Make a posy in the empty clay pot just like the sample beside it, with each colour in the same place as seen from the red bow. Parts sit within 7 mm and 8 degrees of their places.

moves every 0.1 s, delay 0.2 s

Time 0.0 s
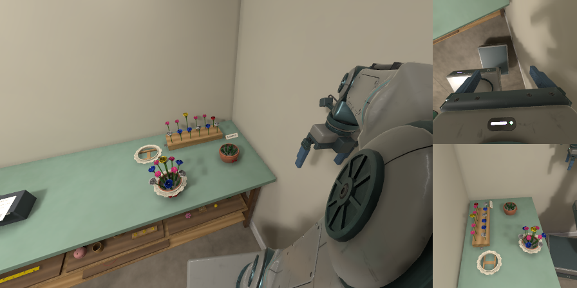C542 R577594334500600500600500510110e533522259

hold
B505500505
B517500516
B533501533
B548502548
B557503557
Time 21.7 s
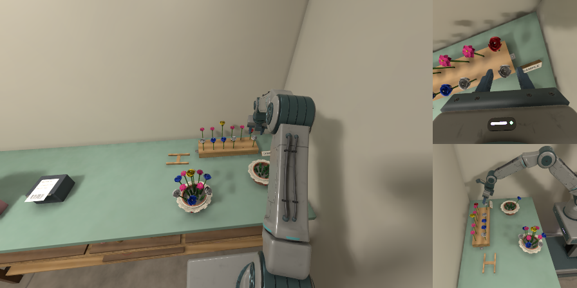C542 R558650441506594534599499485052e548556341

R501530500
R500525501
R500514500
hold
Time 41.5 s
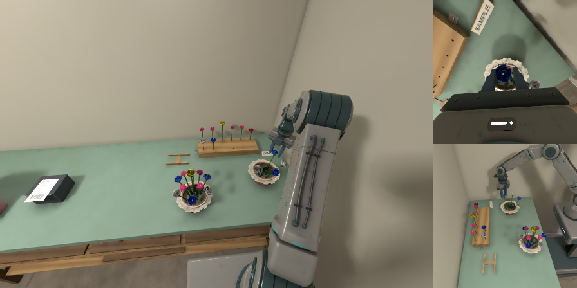C542 R577654403490599496577505436035e560550332

hold
hold
hold
hold
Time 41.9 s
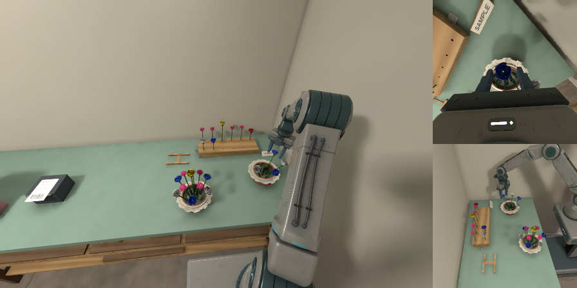C542 R576655403490599496577505436052e560550332

hold
R500481500
R498464500
R485456505502500498500
R470466511504500496500
R455483518505500495500
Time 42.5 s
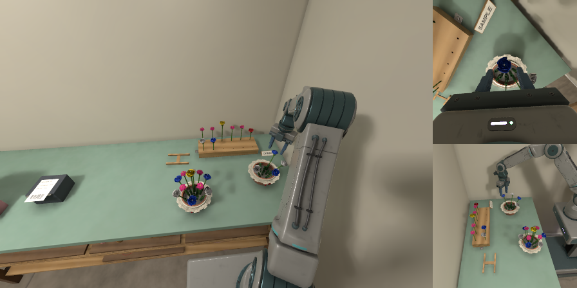C542 R576646403490599496577505436052e559548330

R449497520505500494500
R446505522506500494500e473500506
R445507523506500493500e472502507
R446507522507500494500
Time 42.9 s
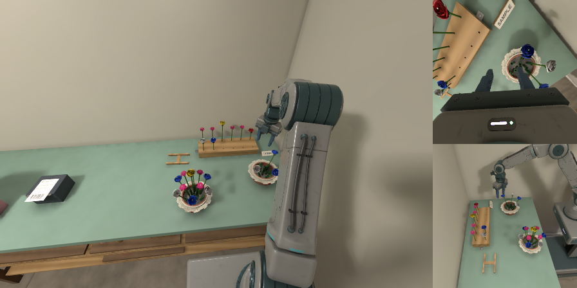C542 R558640410497600503577504436052e549544328

R446507522506500494500
R446507522506500494500
R445507523507500493500
R446507522507500493500
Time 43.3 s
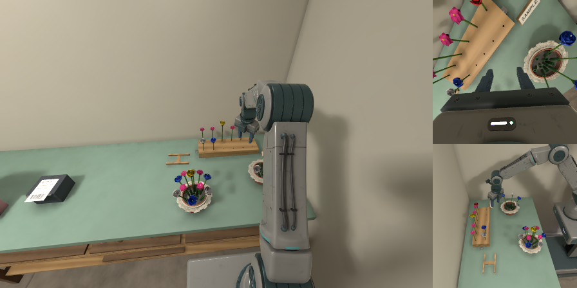C542 R537643419506599512577503437052e538545331

R446506522507499493500
R446506522506500494500
R448507522506500494500
R458510517505500495500
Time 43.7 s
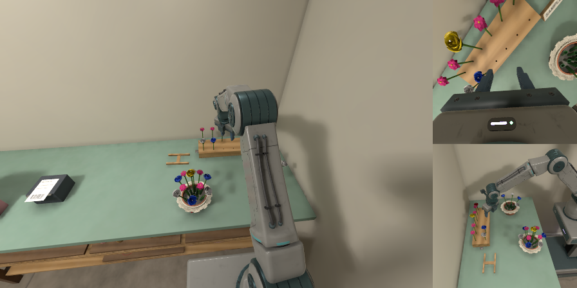C542 R515645428516597521578501437052e523551336

R471512512504500496500
R486508506
hold
hold
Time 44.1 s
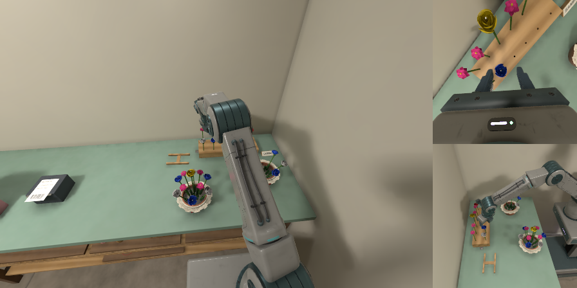C542 R500649434522594526578500437052e510559339

hold
hold
R500513501
R499525502
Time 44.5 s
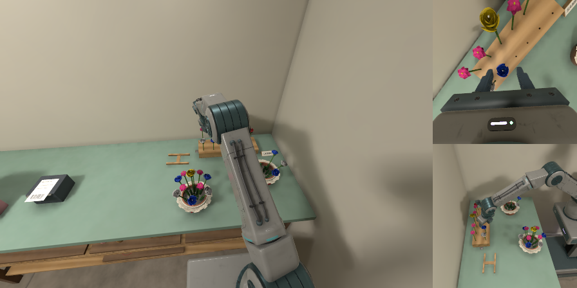C542 R499650434522594527578500437052e509560340

R499532501500499500500
R499525501
R500514500
R500505500
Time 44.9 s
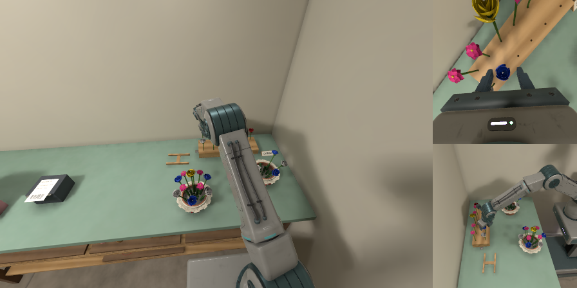C542 R499659434522594527578500437052e508564342

R500501500
R500500500500500500481
hold
hold
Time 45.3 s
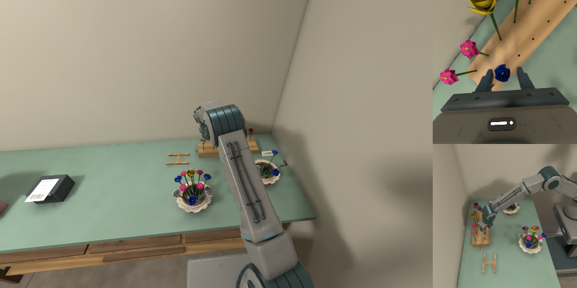C542 R499661435521594527578500438052e507565343

hold
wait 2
R501482500500500500494
R502466498
R512459489499498498500
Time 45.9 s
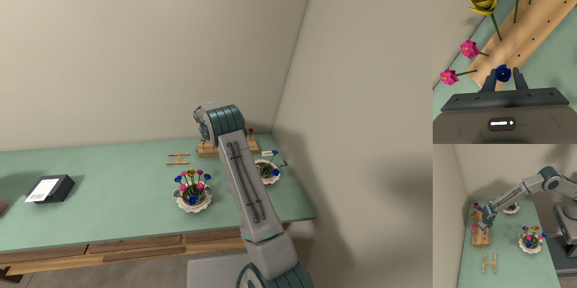C542 R499661434522594527578500438036e507565343

R524469478497496494500
R536480469496495490500
R541489463495494488500
R544493461495493488500
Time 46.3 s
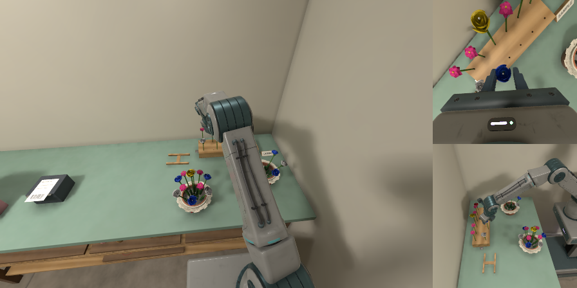C542 R505647429525593526580495440035e510557337

R544493461495493488500
R544493461495493488500
R544493461495493488500
R544494461495493488500
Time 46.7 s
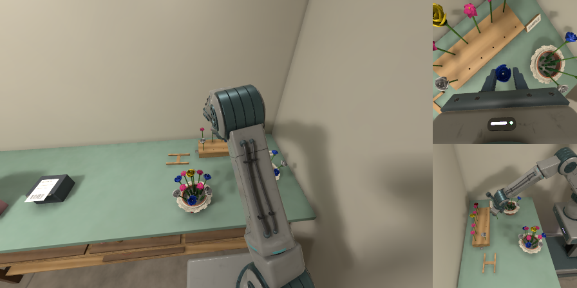C542 R522644414538590523583478449035e513546327

R543495463495493488500
R532502472496495491500
R519509484497497494500
R508510493e501502503
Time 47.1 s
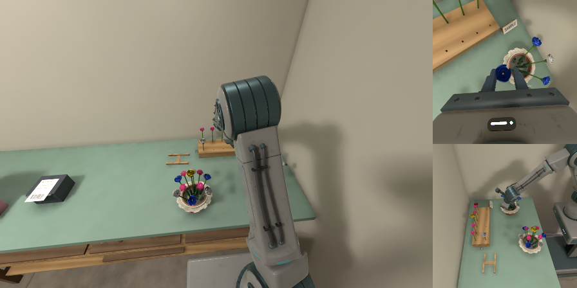C542 R539641399549584522583462460035e516538317

hold
hold
hold
hold
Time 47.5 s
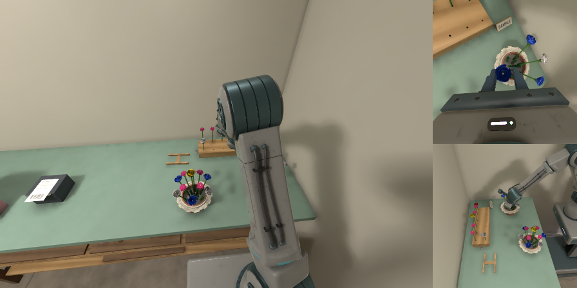C542 R543644396552583521582458462035e516537317

hold
R502506500501500501500
R505512500501500502500
R507516499
R507516499
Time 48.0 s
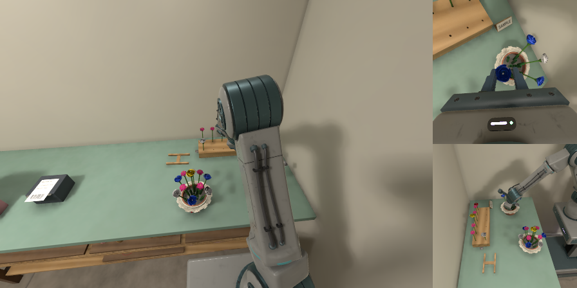C542 R543645396552583522583459462035e517537317

R507517498
R507516498
R505510499500500501500
hold
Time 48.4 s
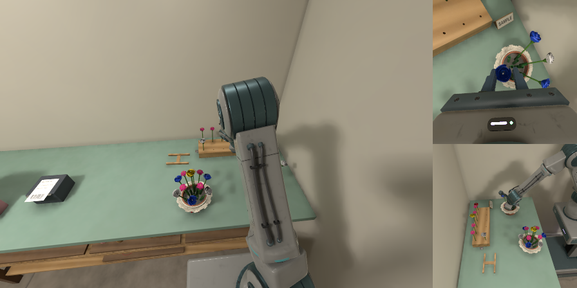C542 R546651396551583522583460461035e516540320

hold
R500502500
hold
R501502500500500500517
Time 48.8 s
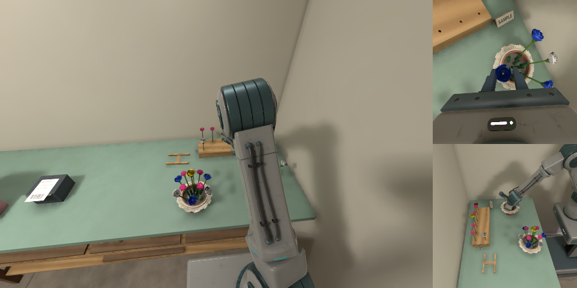C542 R547654395550584522583460461035e516540321

hold
R501501500
R500499500500500501500
hold
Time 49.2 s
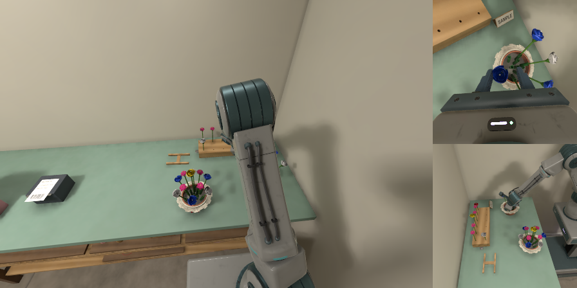C542 R547654395551583522583460461052e515541321

R500500500
hold
hold
R493486503
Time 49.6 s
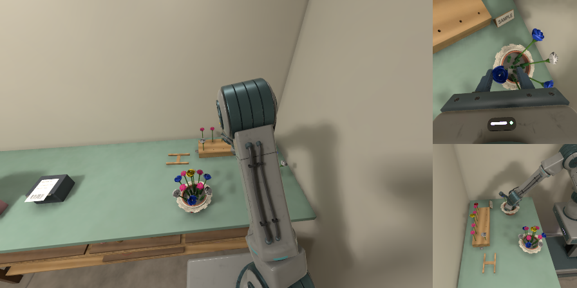C542 R547654395550584522583460462052e516540321

R485473508500499501500
R471469516501497504500
R462477522501496507500
R456483527501495508500
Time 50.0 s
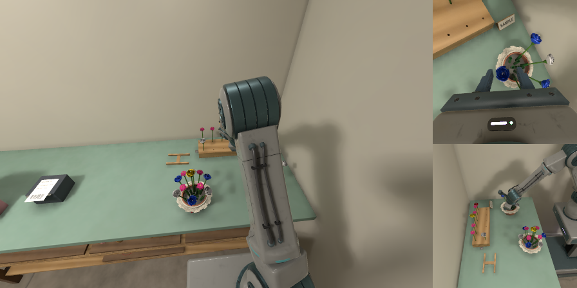C542 R543647397549584523584461462052e517539319

R454486528501495509500
R453489528501494509500
R452493529501494510500
R452498529501494510500
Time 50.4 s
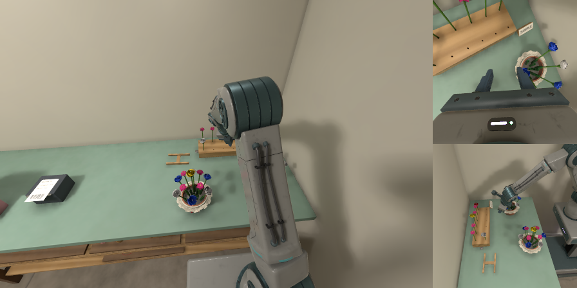C542 R525640408537589527590472467052e517539319

R452502530502494510500
R452508529502494509500
R453512529502494509500
R454514528501494510500
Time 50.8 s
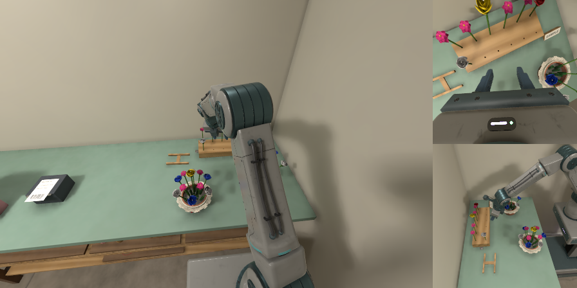C542 R506640419523592531596484475052e516543325

R456515527501494510500
R466516521501495507500
R477517514501497505500
R489511506
